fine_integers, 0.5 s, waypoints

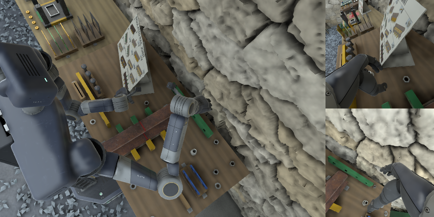R 552 -234 387, 0 0 -100, 100 0 0, 96, tips 15 -12 123, 21 106 124, 4 106 125, -13 107 122, -28 104 102. L 393 76 142, 34 -11 -93, -6 -99 10, 38, tips 15 -21 124, 23 -73 125, 6 -73 125, -10 -40 66, -22 -39 59. Base. Camera 168 -444 1286, 27 30 -91, 82 -56 7
55189,-23375,38687,-22188,-22194,10,9600,1492,-1203,12306,2112,10564,12424,394,10632,12533,-1256,10667,12163,-2815,10435,10223,39275,7637,14191,29864,-712,5279,3780,1483,-2052,12421,2326,-7323,12489,616,-7341,12506,-980,-3998,6608,-2157,-3922,5936,0,0,0

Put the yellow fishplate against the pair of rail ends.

55188,-23376,38691,-22187,-22191,14,9600,1492,-1200,12307,2112,10562,12425,393,10631,12533,-1256,10666,12164,-2815,10434,10224,33327,12887,12989,29984,7697,4699,3774,1495,-2042,12423,2324,-7328,12486,614,-7346,12502,-983,-3998,6619,-2131,-3936,5945,-13,1,1
